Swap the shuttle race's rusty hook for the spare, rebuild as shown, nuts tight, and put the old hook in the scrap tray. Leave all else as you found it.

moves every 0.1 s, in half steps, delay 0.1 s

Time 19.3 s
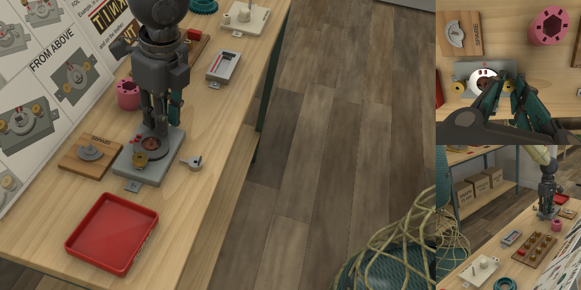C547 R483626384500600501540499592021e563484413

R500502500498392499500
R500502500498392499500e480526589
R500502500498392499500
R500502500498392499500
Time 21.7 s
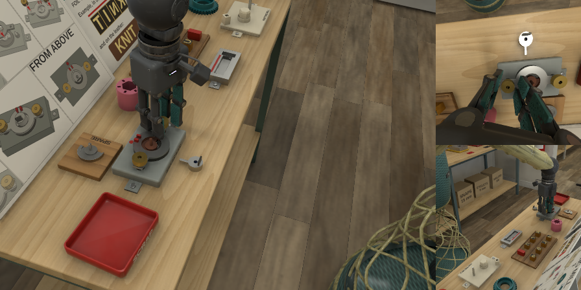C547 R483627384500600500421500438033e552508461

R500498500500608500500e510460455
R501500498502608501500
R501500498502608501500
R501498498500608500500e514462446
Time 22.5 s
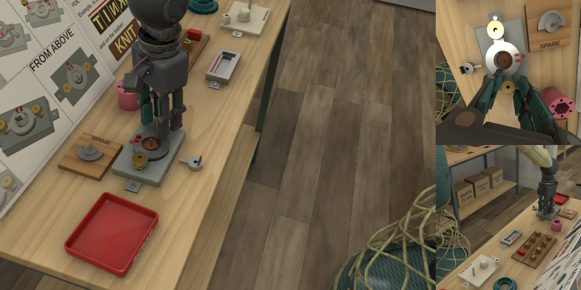C547 R483627384500600499437501578033e557493439

R501498498501606498500
R500500500500608500500
R500498500502608501500
R501498498502608501500e518482421
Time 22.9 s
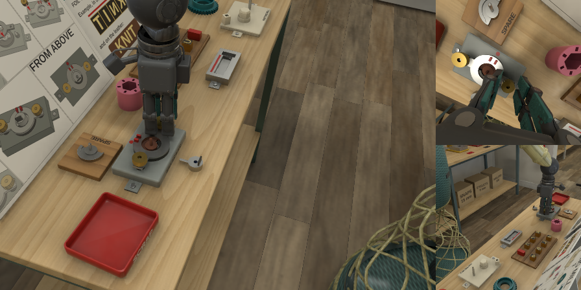C547 R483627384500600500515500599033e561487423

R501498498502606501500
R499500502500606500500
R500500500500608500500
R501500498500608500500
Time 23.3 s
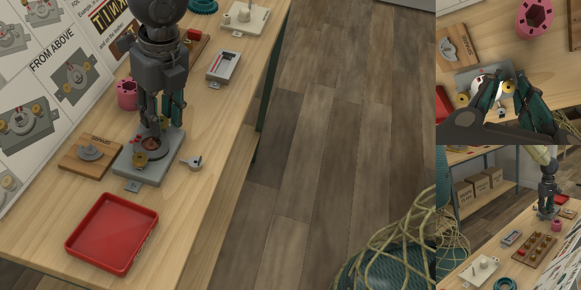C547 R483627384500600500583500556033e565484405

R501500498502606501500e518506421
R500500500503606500500
R502500501500606500500
R500498500500602500467
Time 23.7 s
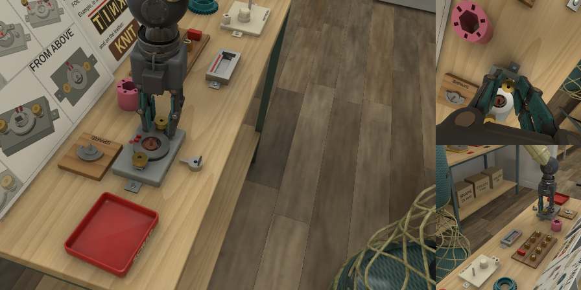C547 R483627384500600500594500467033e570486383

R500498500500568500500
R501500498502526501500
R500500500
R500500500500500500500
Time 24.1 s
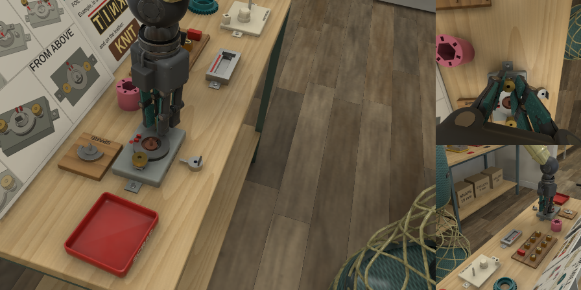C547 R483626384500600500579500439021e571487376

hold
hold
R500500500500454500500
R500500500500408500500
R500500500498392499500e482482586
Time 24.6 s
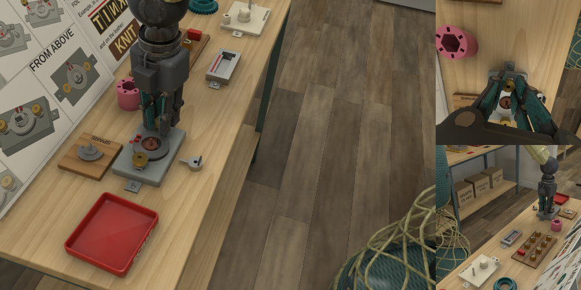C547 R483626384500600500591500460021e571487378

R500500500498390499500
R500500500498390499500
R500502500498392499500
R500502500498392499500e477502592
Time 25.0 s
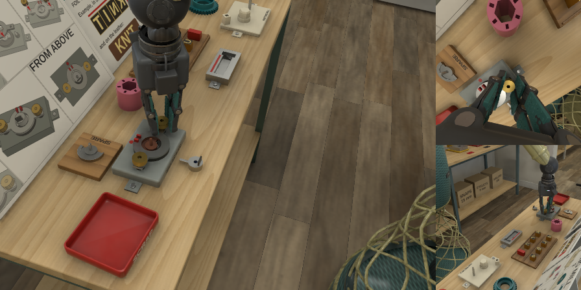C547 R483626384499600501591500541021e567484395

R500502500500392497500
R500502500498392496500
R500502500500392497500
R500502500498392499500e478520588
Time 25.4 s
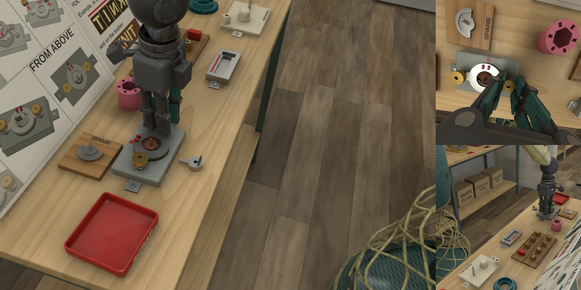C547 R483626384500600501531499595021e563484414

R501502498498392499500
R500502500498392499500
R500502500498392499500e479536586
R500502500498390499500
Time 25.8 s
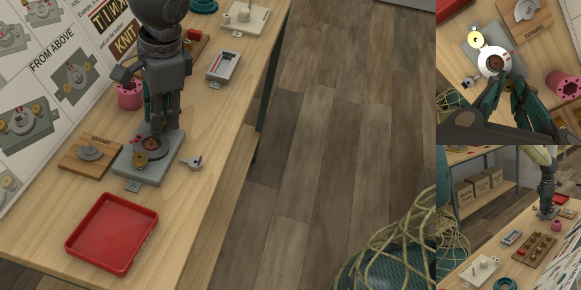C547 R483626384499600501442499581021e558491436

R500502500498390496500
R501502498498392496500
R501502498498394499500e482546569
R501502498498392499500
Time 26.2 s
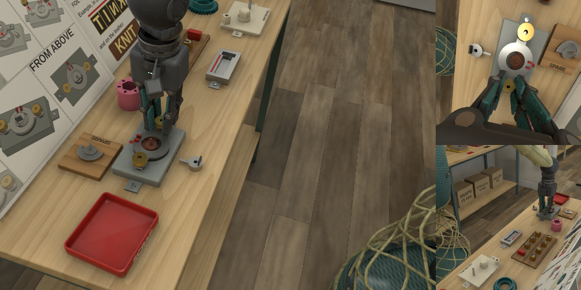C547 R483626384500600501401500511021e555499451

R501502498498392499500
R501502498498392499500
R501502498498392499500e486550549
R501502498500392497500
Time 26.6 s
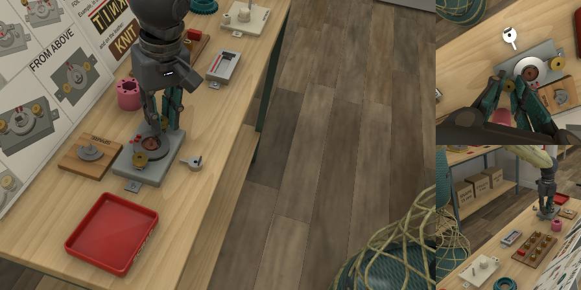C547 R483626384499600501425500434021e552509462

R501502498500392497500
R501502498500392497500e489544536
R501502498500400497512
R501502498498440499500
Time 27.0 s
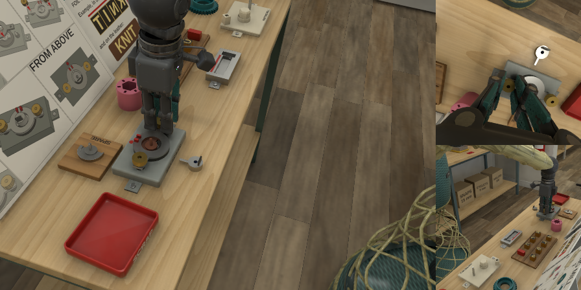C547 R483626384500600501487500401021e551515468

R501504498498488499500
R502500497498542499500
R501500498500584500500e505474479
R502498501503604500500
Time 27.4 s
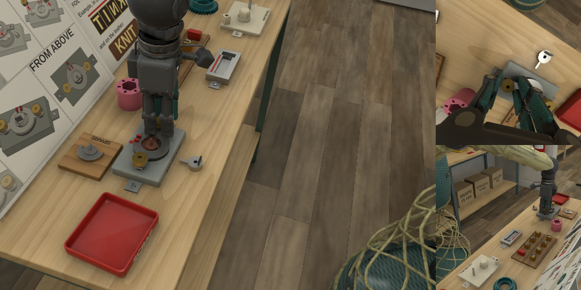C547 R483626384500600500482500402033e550517469

R501498498500608500500e508462466
R501498498500608500500
R500498500500608500500e509462460
R500500500502608501500
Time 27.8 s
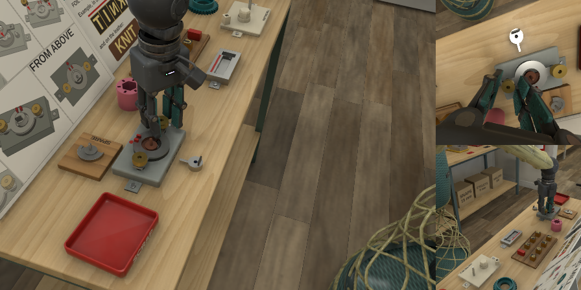C547 R483626384500600500415500447033e552509462

R501498498502608501500
R501498498500608500500e512460449
R500498500500608500500
R502500501501608498500
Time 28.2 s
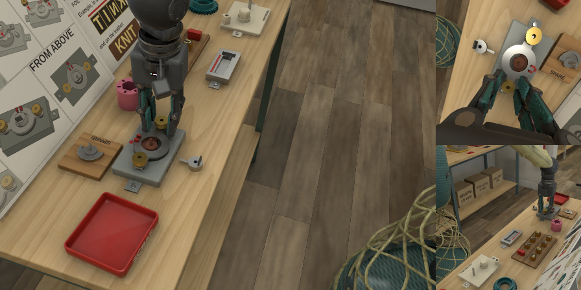C547 R483626384500600500404500527033e555499451

R501498498503606500500e515464435
R501498498502606501500
R500498500500608500500
R500498500500608500500
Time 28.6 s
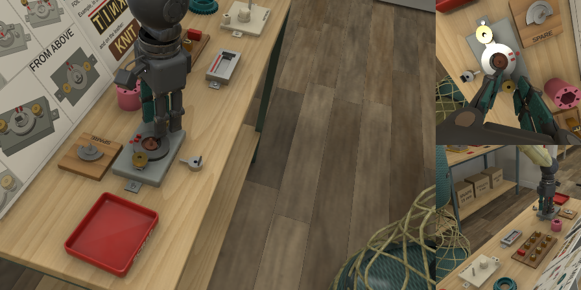C547 R483626384500600500454500589033e558491437

R500500500502608501500
R501498498502606501500e518478424
R501498498500606500500
R500500500500606500500
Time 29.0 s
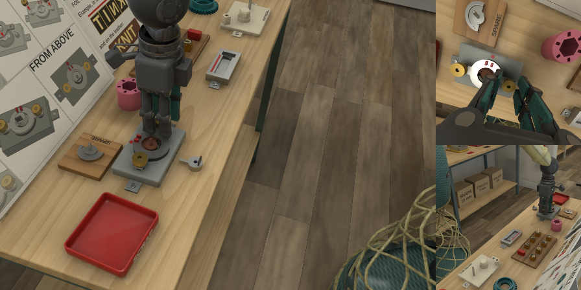C547 R483626383500600500535500594033e562485420

R500500500503608500500
R501498498503606500500
R501498498500606500500e517500426
R500500500500608500500
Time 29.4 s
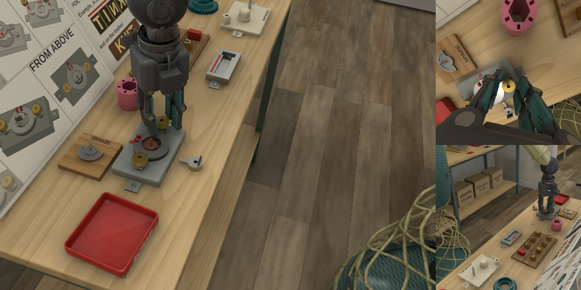C547 R483626383500600500592500538033e566484401

R499500502502608501500
R501500498502606501500
R501498498500602500467e516514430
R499498502500568500500
